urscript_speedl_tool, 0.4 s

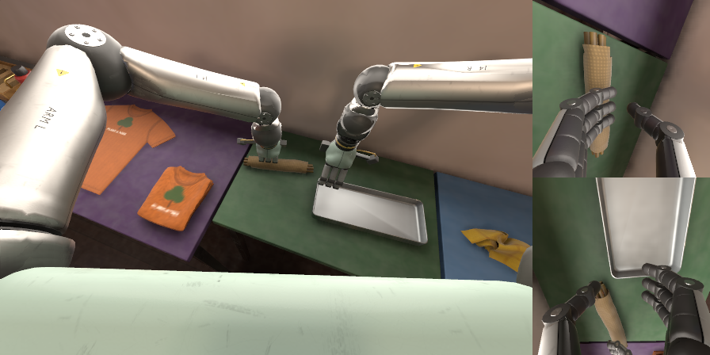R 205 554 359, -1 100 1, -30 0 -95, 60, tips 0 -39 145, 23 38 146, 0 38 147, -23 38 147. L 13 570 470, 6 88 48, 11 -48 87, 15, tips 0 17 145, 23 -16 147, 0 -16 147, -23 -16 147. Base. Camera 658, 0 85 53, 100 0 0

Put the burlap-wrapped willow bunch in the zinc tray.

speedl(in_tool([-0.156, -0.048, 0.001, 0.00, 0.02, -0.14]), a=5) # right
rq_move(133) # right
set_thumb([0.000, 0.000, 0.000]) # right
set_index([0.000, 0.000, 0.000]) # right
set_middle([0.000, 0.000, 0.000]) # right
set_ring([0.000, 0.000, 0.000]) # right
speedl(in_tool([0.190, 0.005, -0.105, 0.25, 0.00, 0.00]), a=5) # left
rq_move(224) # left
set_thumb([0.000, 0.000, 0.000]) # left
set_index([0.000, 0.000, 0.000]) # left
set_middle([0.000, 0.000, 0.000]) # left
set_ring([0.000, 0.000, 0.000]) # left
set_base([0.000, 0.000, 0.000])
